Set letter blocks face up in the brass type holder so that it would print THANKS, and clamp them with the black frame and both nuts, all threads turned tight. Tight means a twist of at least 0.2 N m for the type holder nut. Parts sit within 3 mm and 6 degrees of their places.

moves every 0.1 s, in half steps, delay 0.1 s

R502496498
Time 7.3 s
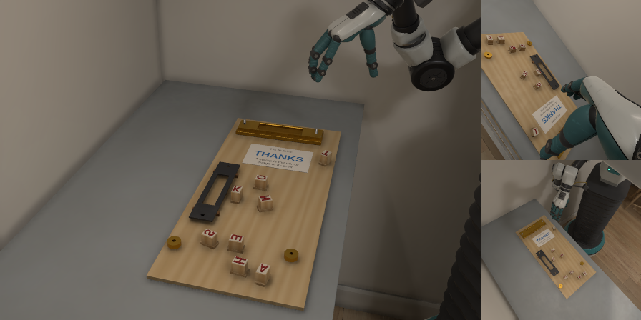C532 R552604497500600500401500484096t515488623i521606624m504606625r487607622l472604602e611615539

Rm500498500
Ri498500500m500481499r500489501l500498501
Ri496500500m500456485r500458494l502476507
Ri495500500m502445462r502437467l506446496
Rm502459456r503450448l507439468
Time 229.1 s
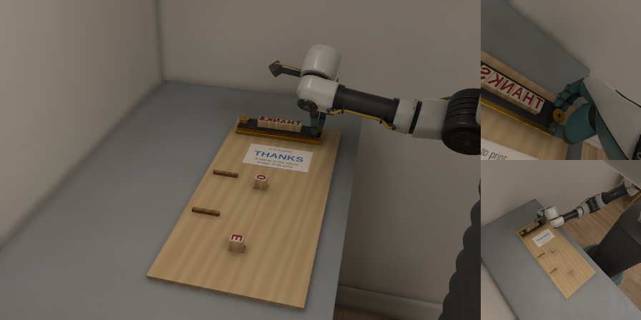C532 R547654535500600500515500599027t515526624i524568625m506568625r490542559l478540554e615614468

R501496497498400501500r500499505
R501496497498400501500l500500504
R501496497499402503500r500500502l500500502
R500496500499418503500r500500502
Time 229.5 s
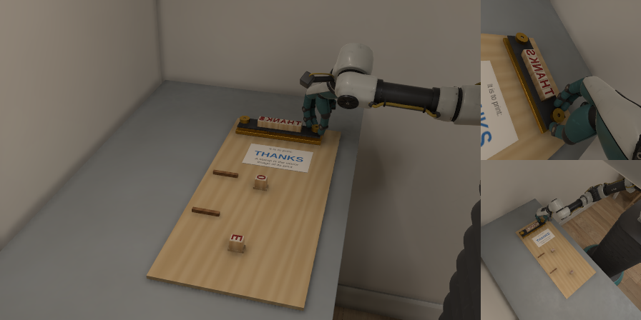C532 R547654534501600500448500585028t515526624i524568625m506568625r490540565l478539559e635605479

R500496500499456503500
hold
hold
hold
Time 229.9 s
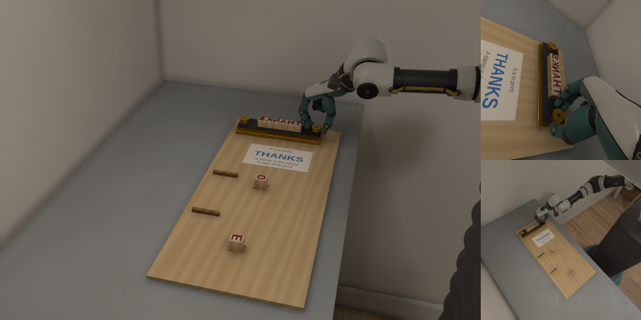C532 R547653534500600500426500567028t515526624i524568625m506568625r490540566l478539559e639600482

R502498499500506500500t500505500i500495500m500495500
R502498499500514500500
R499498498500526500500m500495500
R499496498500540500500t500503499i500500499m500501499r500500499
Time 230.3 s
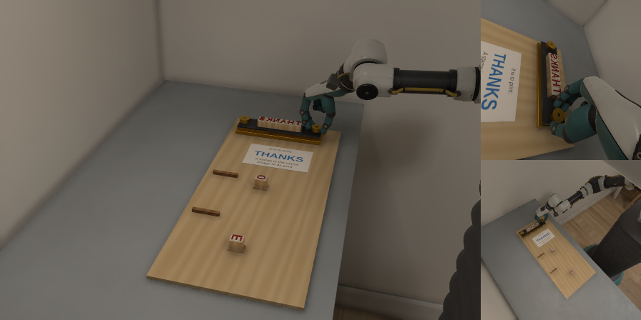C532 R548654535500600500430500572021t515528625i524564626m506564625r490540566l478539559e637602481

R499498498499568498500t501507498i499498499m500499499r500500497l501501498
R499498498500594500500t502510497i499497499m500497498
R496496497500610500500i499495499r500500497l501501497
R497496499502614499500t504510497i500494498m500497499r500500497
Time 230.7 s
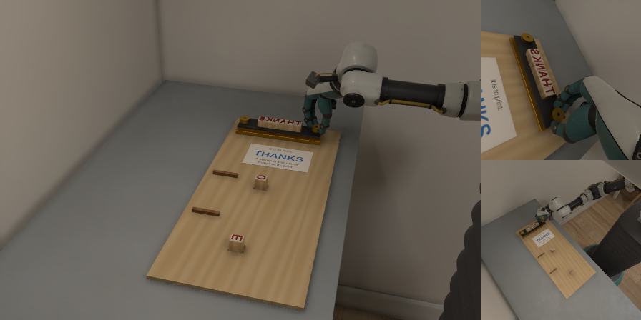C532 R548654535499600499474501597019t513530624i523564625m507563624r490540564l479540557e624612471

R497496499501614497500t504510498r500500497l500500498
R497496499501614497500i499495499r500500497l500500498
R497496499502614499500r500500497l500500498
R497496499502610499500l500501498
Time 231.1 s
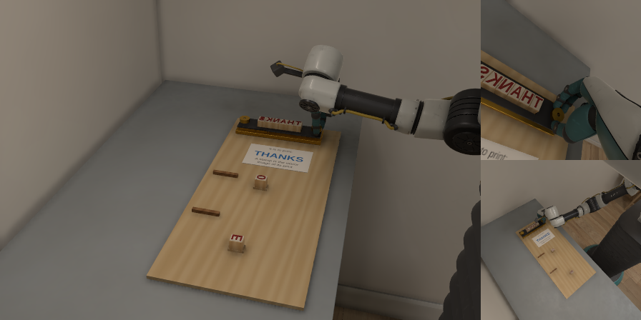C532 R548654534499600499550501587018t513530624i524563625m507562624r490540560l479540555e598612465

R497496499500596500500r500501497l500501498
R499496498499580498500
R500496500500570500500t506510497m499497499l500501498
R500496500500550500500
